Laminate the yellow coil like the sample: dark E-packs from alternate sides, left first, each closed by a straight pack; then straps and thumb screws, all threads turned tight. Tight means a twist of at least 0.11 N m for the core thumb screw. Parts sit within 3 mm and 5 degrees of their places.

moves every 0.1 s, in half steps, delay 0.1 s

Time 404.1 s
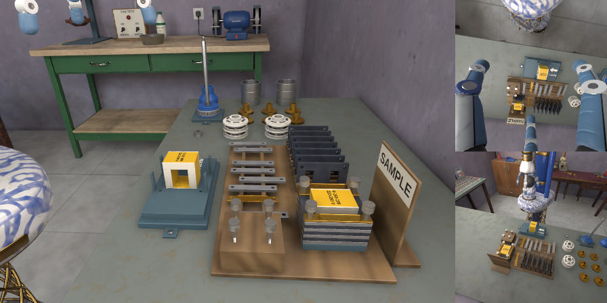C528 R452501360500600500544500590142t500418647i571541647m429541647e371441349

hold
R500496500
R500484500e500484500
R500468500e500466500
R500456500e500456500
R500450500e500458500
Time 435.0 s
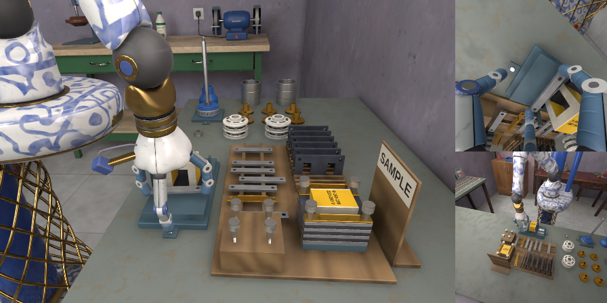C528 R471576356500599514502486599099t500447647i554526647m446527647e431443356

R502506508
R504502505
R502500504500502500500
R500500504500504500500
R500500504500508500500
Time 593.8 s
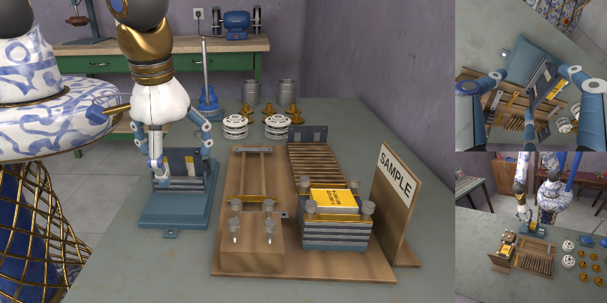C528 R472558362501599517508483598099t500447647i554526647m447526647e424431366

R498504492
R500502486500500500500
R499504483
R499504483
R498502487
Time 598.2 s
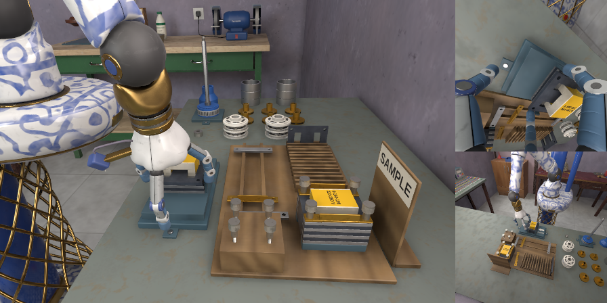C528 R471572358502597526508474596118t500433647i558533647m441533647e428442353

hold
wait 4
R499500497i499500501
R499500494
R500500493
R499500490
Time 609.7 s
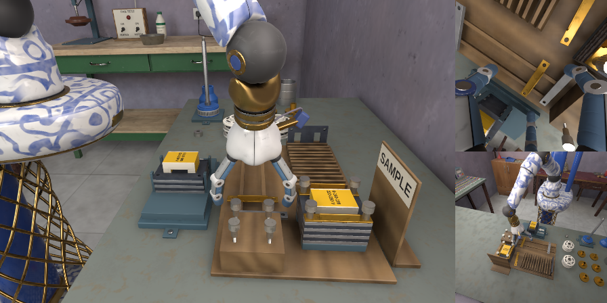C528 R507573362501597526494526404120t500432647i559534647m441534647e459455379

hold
R502502497500504496500
R507506493500508493500
R508510491500506493500
R510512492500504493500
R508512495
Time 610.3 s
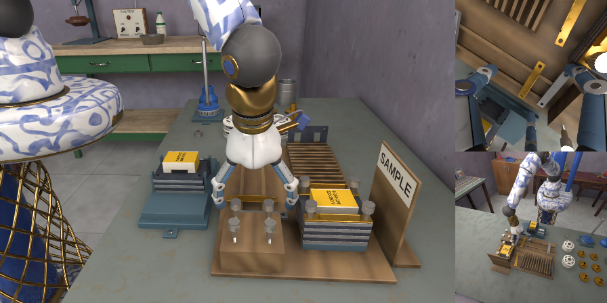C528 R509575361506596526492526404120t500432647i559534647m441534647e458456376

R507510497i502501499
R504510498
R503510499i505501498
R502510501i506502498
R502508501i507502498
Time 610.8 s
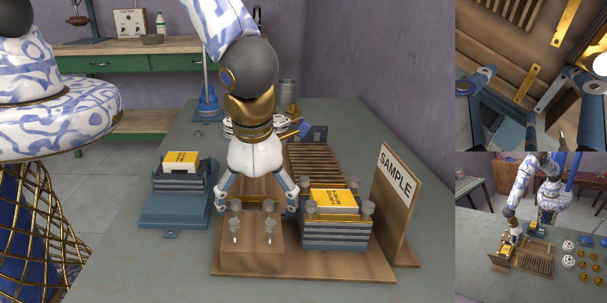C528 R509577360508596526491526404118t500432647i555533647m441534647e458457376

R503506499i508502498
R503504499501498503500
R500502500500496504500i509502498
R498502499500496507500m500501500
Ri509502498
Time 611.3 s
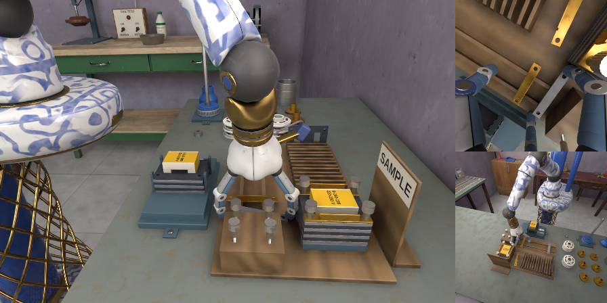C528 R509578360506597525491526404120t500432647i558534647m441534647e459458376

R500500500501498506500
R503500499
hold
hold
hold
hold
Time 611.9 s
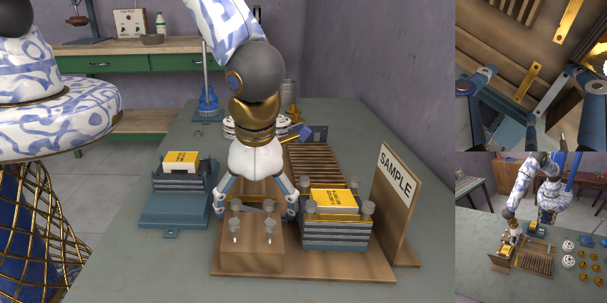C528 R508578360504597526491526404121t500432647i560534647m441535647e460459376

hold
R502504501
hold
R499502502i506501499
R496502502
R494502501
R492500502
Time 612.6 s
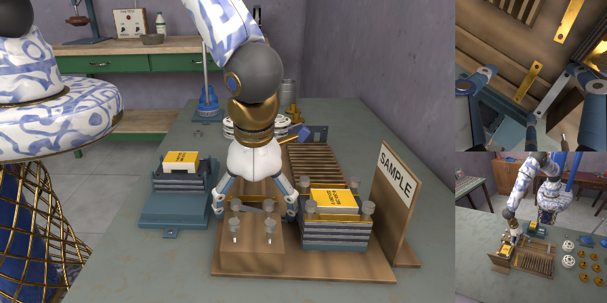C528 R508579360504597526491526404123t500432647i562535646m441535647e460459376

R490500501i501500500
R492500502i498500500
R492500502i496499501
Ri494499501
Ri494499501
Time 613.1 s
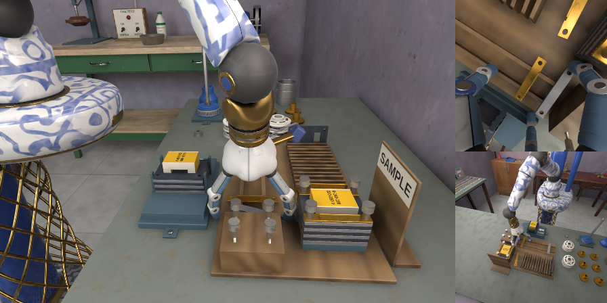C528 R506579361503597526491526404125t500431647i565535645m441535647e459458376

R500496500i493499501
R500494500i494499501
R500492500i495499501
R500492500
R502490501i497500501
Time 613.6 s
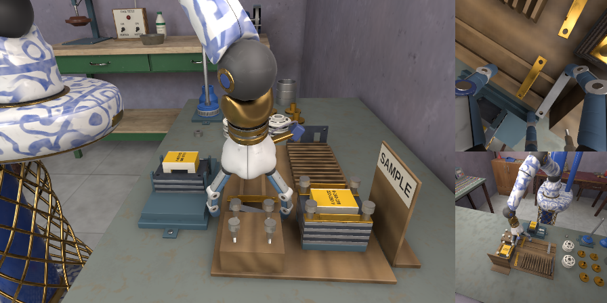C528 R506577361503597526491526404121t500431647i559534646m441535647e459457377

R503490499
R503488499i499500501
R503488499
R504488500i502500500
R506488499i502500499
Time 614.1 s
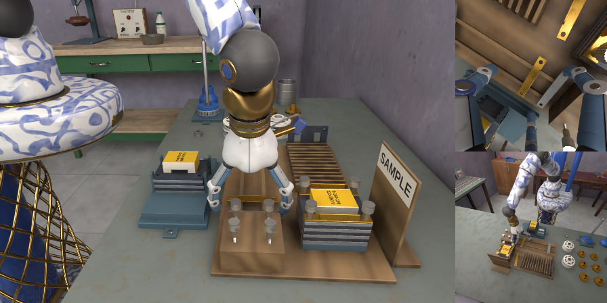C528 R506575361503597526491526404120t500432647i557534648m441535647e458455377

Ri502500499
R502498501
hold
hold
hold
R503506499500498500500
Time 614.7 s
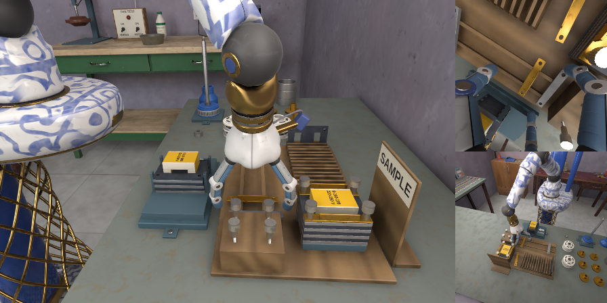C528 R507573361503597526491526404121t500432647i559534647m441535647e458455378

R504512498500494500500
R504518498
R503520499
R500516500
R500510500t500503500i498499500m502499500
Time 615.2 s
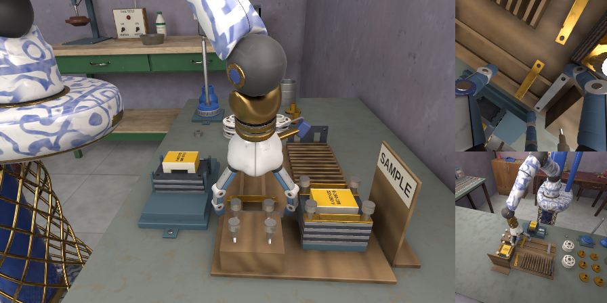C528 R508577360502597526494526404121t500432647i559534647m441535647e460458377

R500504500502500501500t500509500i493496500m506496500
Rt500511500i490494500m510494500
Rt500502501i496498501m503498501
R500500500503500499500t500502500i493496501m507496501
Rt500504500i489495501m511495501
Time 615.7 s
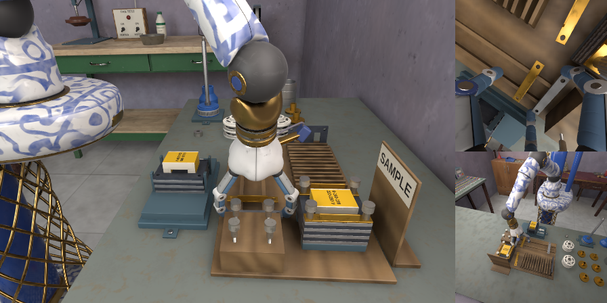C528 R508578360501596527494527404107t500441647i554530646m445531647e460460376

R501498498t500506500
Rt500506500i488495500m512495500
hold
hold
hold
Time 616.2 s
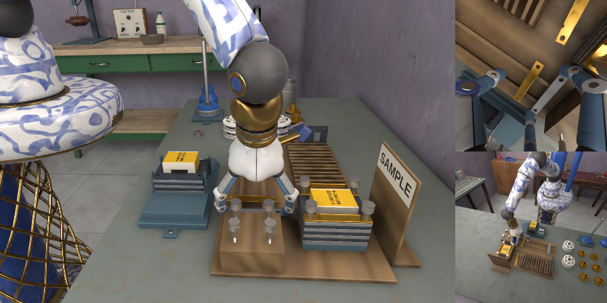C528 R508578360502596528494528404100t500446647i553527647m446527647e460460376

hold
hold
hold
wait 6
R500496500
R499492502
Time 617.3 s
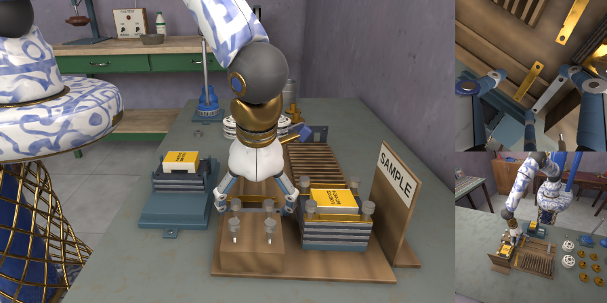C528 R508578360502596528494528404100t500447647i553527647m446527647e460460376

R493480507497500501500
R487468513493502500500
R480452525487502502500
R472442537483502501500
R464438546480502502500
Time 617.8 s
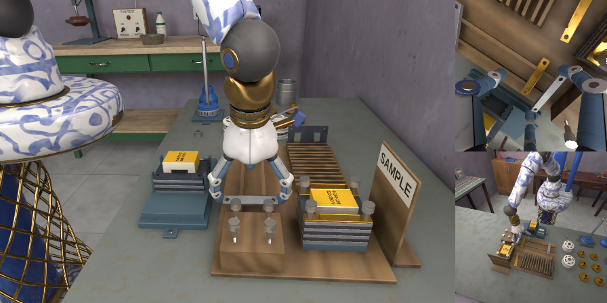C528 R505571363502597523493523403100t500447647i553527647m446527647e457452381

R459436550479502503500
R453448556476502504500
R449466563476504504500
R443484568476504504500
R440500573475502506500
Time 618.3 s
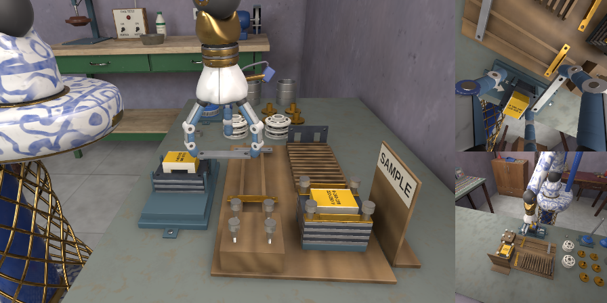C528 R493556379501600500489500401100t500447647i553527647m446527647e443432407

R441520572475502506500
R445534565476504504500
R454542554481504504500
R464544543483502504500
R475536529486500503500
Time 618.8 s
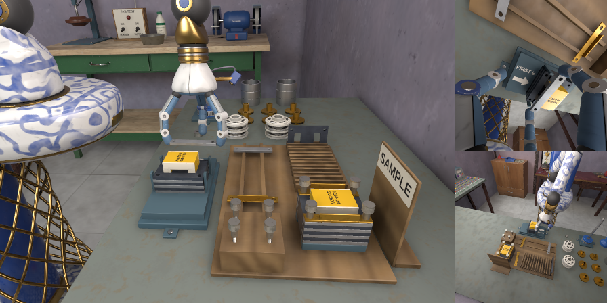C528 R479563395498598481487481403099t500447647i553527647m446527647e440433426

R485522517492500502500
R491512506
hold
hold
hold
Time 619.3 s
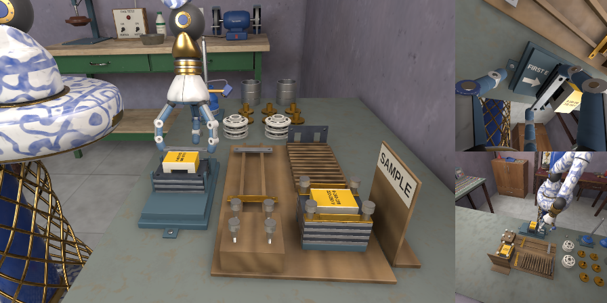C528 R475569399497597475487474404099t500447647i553527647m446527647e442437435

hold
hold
hold
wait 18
R500504496500502500500
R500508488
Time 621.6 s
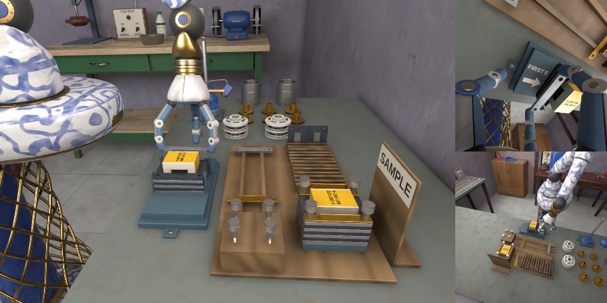C528 R475569399496597475486474404099t500447647i553527647m446527647e442438434

R501508487
R500506488
R501504494
R503502495
hold
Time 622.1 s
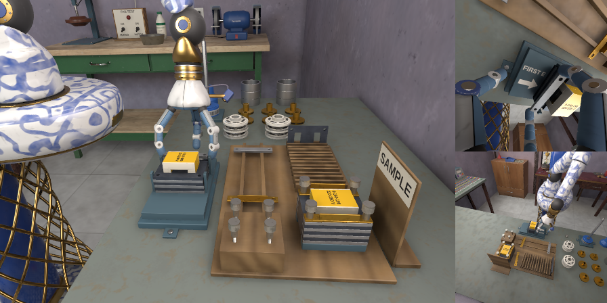C528 R476571396496597475486475404099t500447647i553527647m446527647e444439433

R499500497500496500500
R498500496500492500500
R499500494500492500500
R498502496500494500500
R497504498
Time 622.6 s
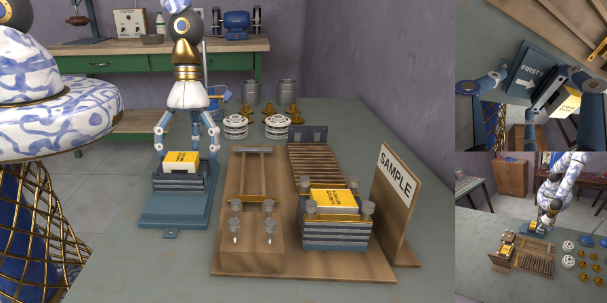C528 R476571395498597475491475404099t500447647i553526647m446527647e445439432

hold
hold
hold
Rt500499500i490498501m510498501
Rt500494500i496502501m504502501
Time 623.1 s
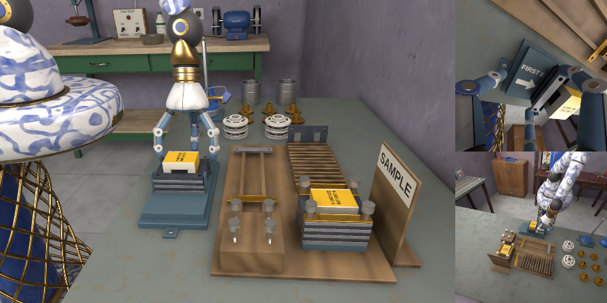C528 R475572395498597475491475404099t500447647i553526647m446527647e445439432

Rt500488500i503506500m497505500
Rt500487499i505507499m495507499
Ri506508499m495506499
Ri506508499m496506499
Ri504507499
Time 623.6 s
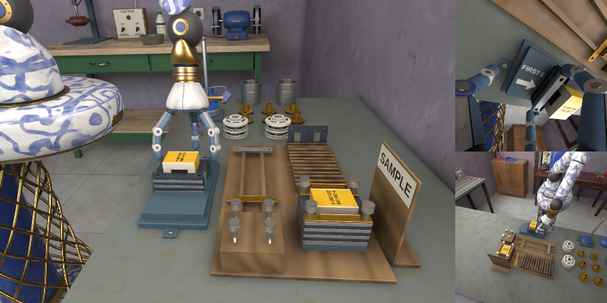C528 R475572395498597475492475404120t500433646i560533647m440533647e445439432

hold
Ri500503500
Ri499501500m501501500
Ri499500500
Ri498497500m502500500
R501500503i498497501
R501500506i497497501m502499500
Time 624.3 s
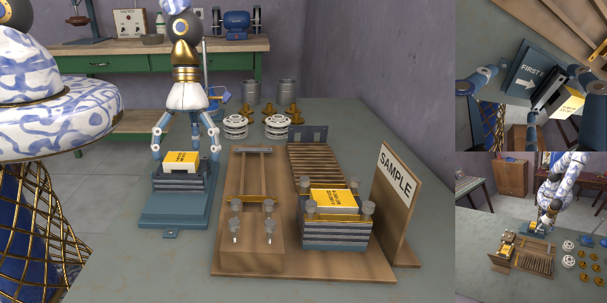C528 R475572395498597475491475404124t500432646i561537646m439536646e445439432

R501500510i497497501
R499502516m503499501
R501502517t500504500i500499500m501499500
R500502514t500510500i501501500
R500502507t500511500m499499500
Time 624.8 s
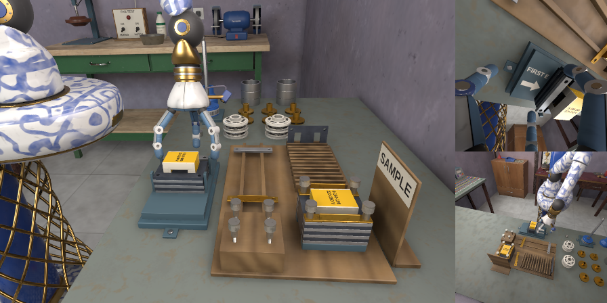C528 R475572398498597475491474404119t500433646i558533647m442535646e444439434

R500500500t500499501i496499501m503497501
R500500496t500499501i491495501m509494501
R499500494t500498500i496498500m505497500
R499500494i494496500m504498500
Rt500501499i498499499m503498499
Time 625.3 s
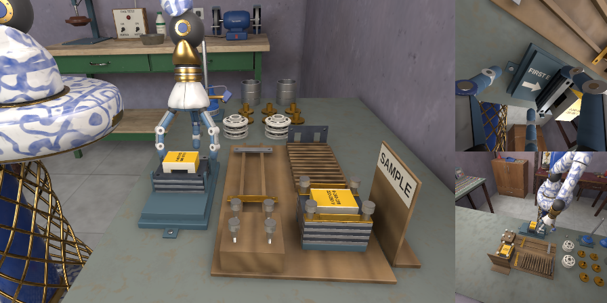C528 R475572399498597475491475404106t500439647i553531647m447530647e444439434

Rt500502500i497498499m504498500
Rt500503500i497498499
Rt500504500
Rt500501500i497498500m503498500
R499500497i499500500m501500500
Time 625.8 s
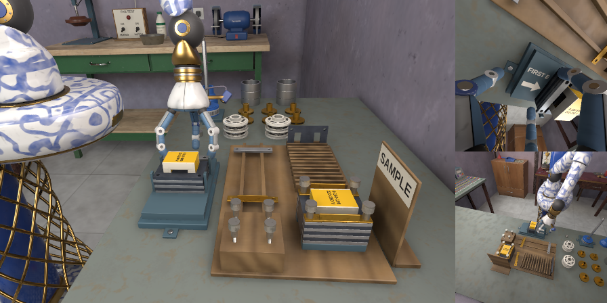C528 R475572398498597475491475404098t500443646i549528646m451528647e444439434

R500500493t500501500i497498500m503498500
R500500488i501500500m499501500
R498500487
R499498490
R499498494
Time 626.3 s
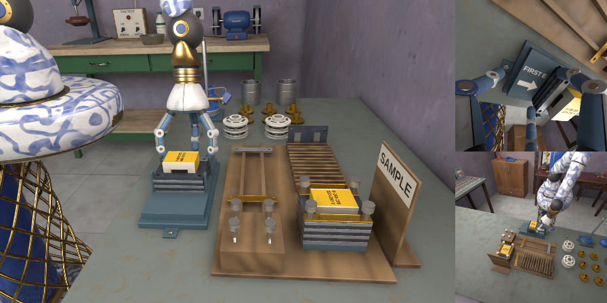C528 R475572396498597475491475404095t500444646i548527646m452527647e445439432

R499500497
R501500503i500502500m499501500
R500500507
R500500512
R500500512
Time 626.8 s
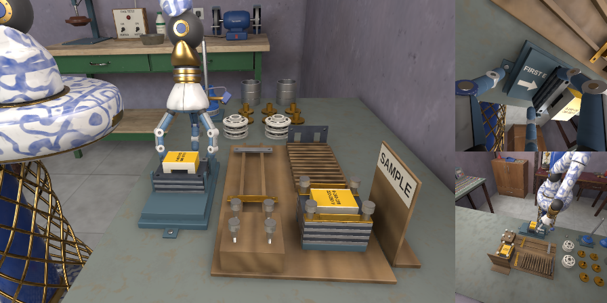C528 R475572397498597475491474404096t500444646i548528646m452528647e445439433

hold
hold
hold
hold
R513496506501500498500t500498500i503501500m498501500
R530492512506500499500t500492500i508504500m493504500
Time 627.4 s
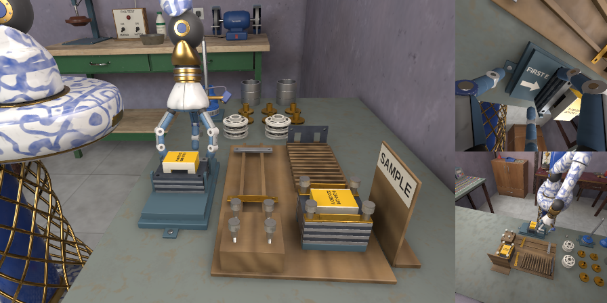C528 R476572398498597475491475404097t500443646i548528646m451528647e444439434

R551488520509500501500t500488500i511506500m489506500
R572484528512500500500
R583482533514498497500
R587480535515498498500
R588478533515500498500
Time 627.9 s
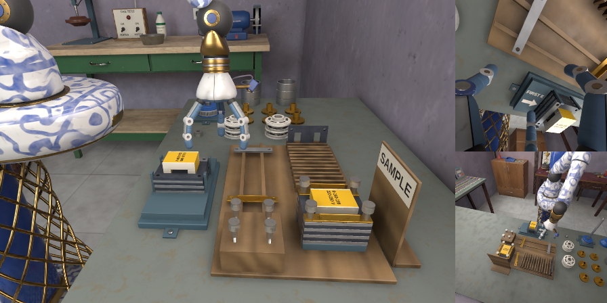C528 R493568405499599484492484402120t500432646i559534646m441534647e447440430

R588480533515500498500
R588480533515500498500
R588480533515500498500
R588480533517500496500
R587480535517500496500
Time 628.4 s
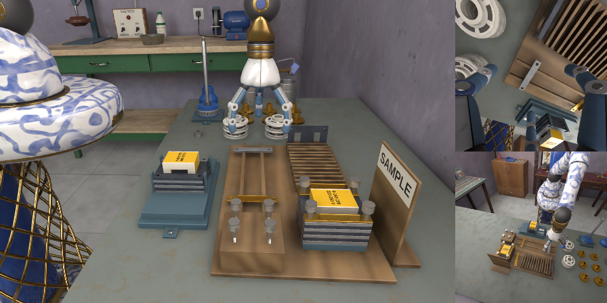C528 R520562416500600499492499400121t500432646i559534646m441534647e457449424

R586480532515498498500
R586482532515500498500
R581484529515500498500
R571488526514500497500
R550496517509500496500
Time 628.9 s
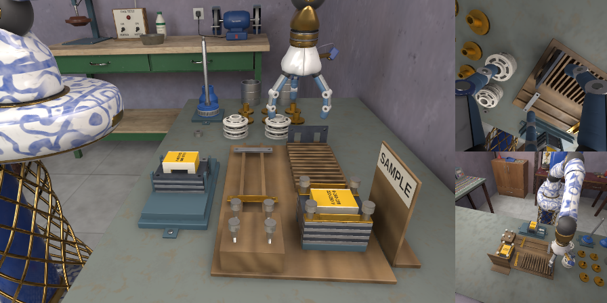C528 R542557425501599513492513401121t500432646i559534646m441534647e467464419

R527502510507500497500
R511502505
hold
hold
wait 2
R501510498504500500500
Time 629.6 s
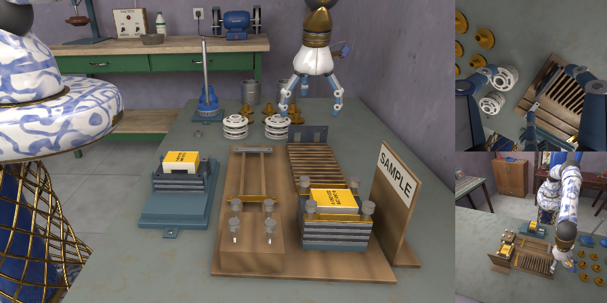C528 R546558426502599515493516402121t500432646i559534646m441534647e468468418

R501522498512500500500
R500532496517500499500
R500536496520500498500
R502530497514500500500
R502522497t500504500i497498500m502499500
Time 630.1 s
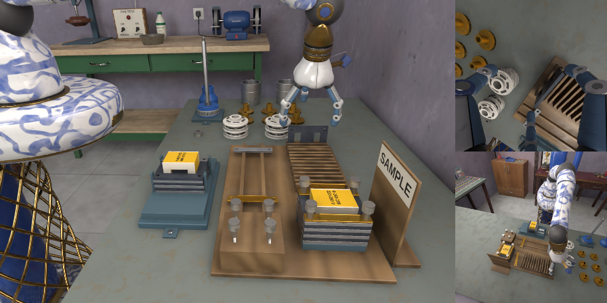C528 R546565425502596528493528404121t500432646i559534646m441534647e471472411

R499512497t500507500i492495500m507496500
R498504496t500508500i490494500m510494500
R498502496t500508500i495497500m504498500
R499500497498502499500t500498500
R499500497t500499501i493497501m506498501
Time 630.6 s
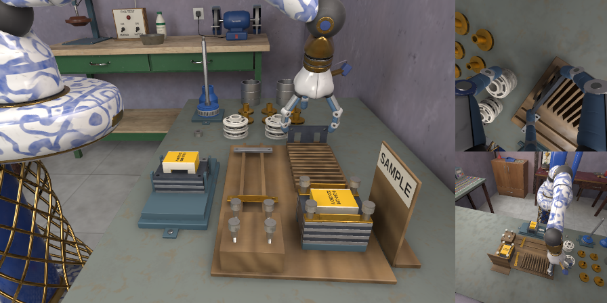C528 R546568425502596529493529405107t500441646i554530646m445530646e471473411

R500500496t500502501i488494501m511495501
Rt500506501i486494501m513494501
R501500498497500501500
R500500500
Ri488497500
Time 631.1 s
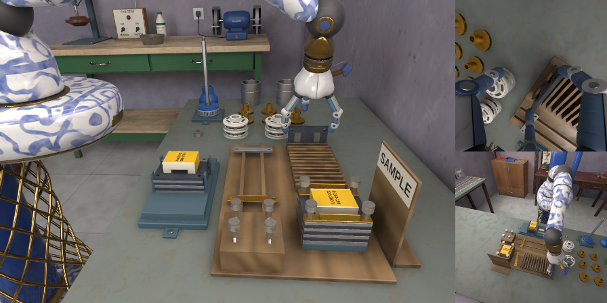C528 R546568424502596527492528404102t500443648i552526647m445528647e471473411

hold
hold
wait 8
R500494500
R498488499
R489480495
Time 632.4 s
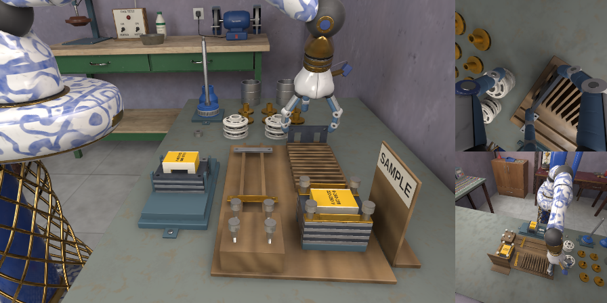C528 R546567424502596527492527404101t500444648i552526647m445528647e471472411

R479474492497500501500
R460474485493500500500
R440476479487502502500
R420478474485502502500
R409482469482502503500
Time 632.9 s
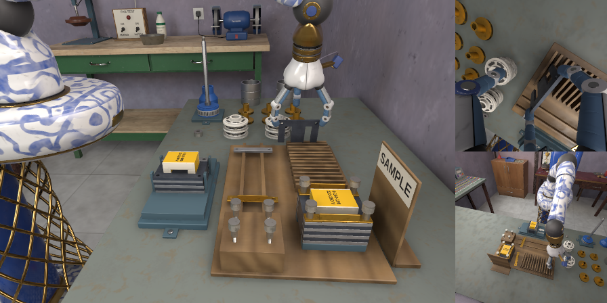C528 R536561420503598521491521403101t500444648i552526647m445527647e463456414

R404484469482504503500
R403484466481504504500
R403484466481502504500
R402484467481504504500
R402484465481504504500
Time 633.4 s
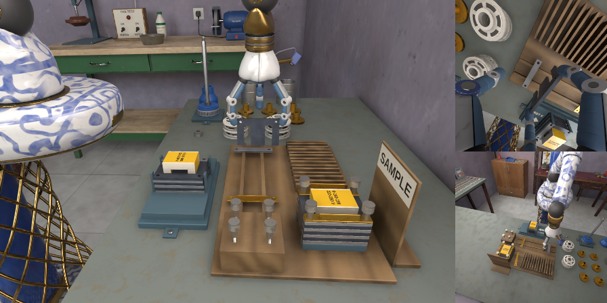C528 R510557411502600505488505401101t500444648i552526647m445527647e448438419

R405484464481502504500
R406486465481504504500
R408488466481504504500
R421492472482502506500
R438498478487502506500
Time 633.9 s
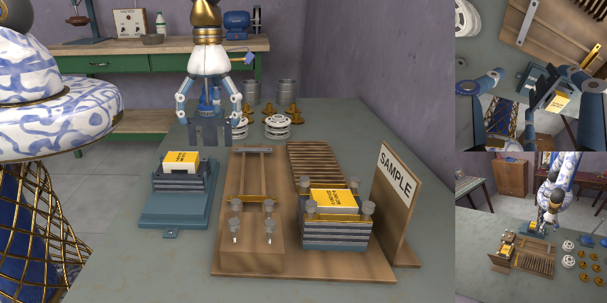C528 R484554401499599489485489402101t500444648i553526647m445527647e434428423

R460502485491502504500
R479504492494502501500
R492502495
hold
R500498500
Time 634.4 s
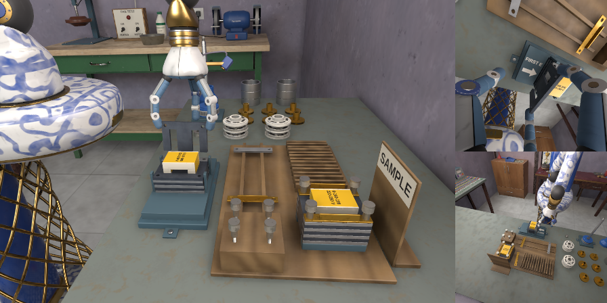C528 R476554398498599484483483403101t500444648i553525647m445527647e432427424

hold
hold
hold
hold
hold
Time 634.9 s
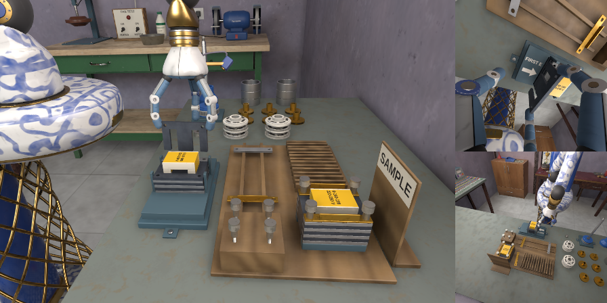C528 R476554398497599483484483403101t500444648i553525647m445527647e432427424

hold
hold
hold
hold
hold
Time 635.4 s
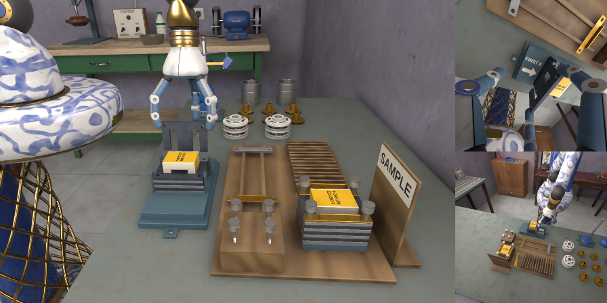C528 R476554398497599483484483403101t500444648i553525647m445527647e432427424

hold
hold
hold
hold
hold
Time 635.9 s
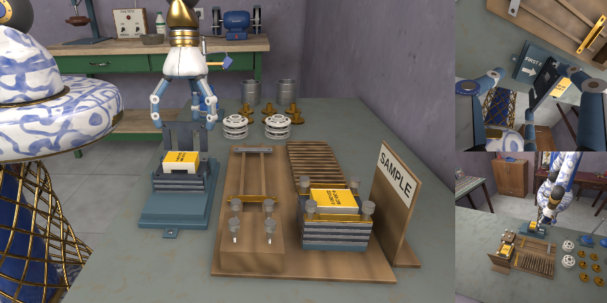C528 R476554398497599483484483403101t500444648i553525647m445527647e432427424

hold
hold
hold
hold
hold
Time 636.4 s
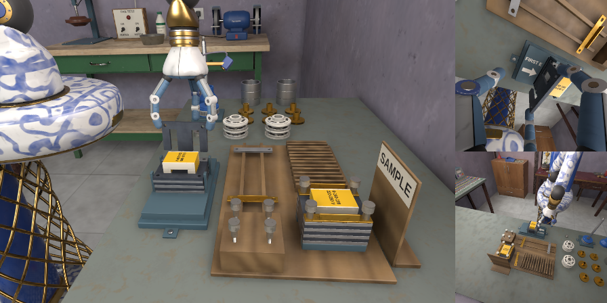C528 R476554398497599483484483403101t500444648i553525647m445527647e432427424

hold
hold
hold
hold
hold
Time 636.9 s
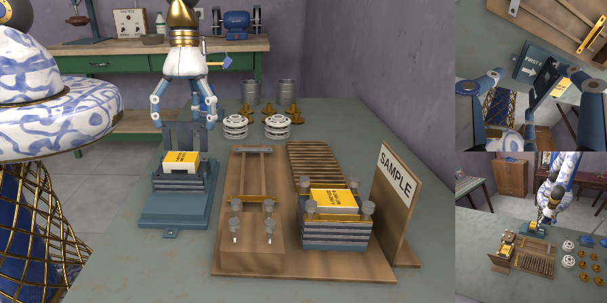C528 R476554398497599483484483403101t500444648i553525647m445527647e432427424

hold
hold
hold
hold
R500500493
